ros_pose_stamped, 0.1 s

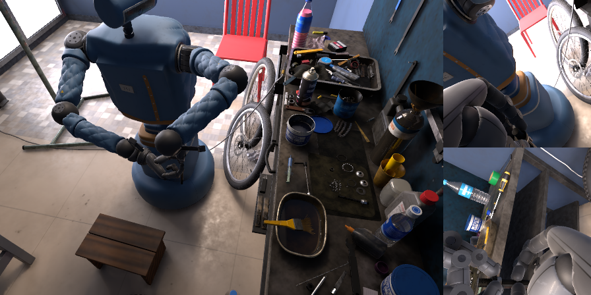R 504 311 84, -43 90 3, 81 40 -44, 0, tips 17 36 108, 24 52 109, 6 45 63, -14 43 56. L 506 308 126, 1 0 -100, 95 32 1, 7, tips 16 -36 122, 25 -62 124, 6 -58 123, -13 -41 64. Camera 1057 563 876, -63 -13 -76, -20 98 0
right_pose: {position: {x: 0.5041, y: 0.3114, z: 0.0845}, orientation: {x: -0.494, y: -0.488, z: -0.239, w: 0.678}}
right_gripper: {position: 0.0000}
right_thumb: {thumb_x: 0.0171, thumb_y: 0.0361, thumb_z: 0.1076}
right_index: {index_x: 0.0244, index_y: 0.0522, index_z: 0.1086}
right_middle: {middle_x: 0.0056, middle_y: 0.0450, middle_z: 0.0634}
right_ring: {ring_x: -0.0136, ring_y: 0.0430, ring_z: 0.0564}
left_pose: {position: {x: 0.5063, y: 0.3078, z: 0.1257}, orientation: {x: 0.585, y: 0.811, z: 0.004, w: 0.003}}
left_gripper: {position: 0.0074}
left_thumb: {thumb_x: 0.0164, thumb_y: -0.0360, thumb_z: 0.1225}
left_index: {index_x: 0.0248, index_y: -0.0617, index_z: 0.1243}
left_middle: {middle_x: 0.0056, middle_y: -0.0580, middle_z: 0.1226}
left_ring: {ring_x: -0.0132, ring_y: -0.0406, ring_z: 0.0645}

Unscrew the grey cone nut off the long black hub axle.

right_pose: {position: {x: 0.5044, y: 0.3110, z: 0.0850}, orientation: {x: -0.495, y: -0.487, z: -0.240, w: 0.679}}
right_thumb: {thumb_x: 0.0226, thumb_y: 0.0503, thumb_z: 0.1024}
right_index: {index_x: 0.0234, index_y: 0.0325, index_z: 0.0896}
right_ring: {ring_x: -0.0135, ring_y: 0.0431, ring_z: 0.0564}
left_pose: {position: {x: 0.5042, y: 0.3068, z: 0.1255}, orientation: {x: 0.379, y: 0.925, z: 0.002, w: 0.003}}
left_gripper: {position: 0.0006}
left_thumb: {thumb_x: 0.0184, thumb_y: -0.0486, thumb_z: 0.1184}
left_index: {index_x: 0.0239, index_y: -0.0536, index_z: 0.1219}
left_middle: {middle_x: 0.0056, middle_y: -0.0546, middle_z: 0.1214}
left_ring: {ring_x: -0.0132, ring_y: -0.0406, ring_z: 0.0616}
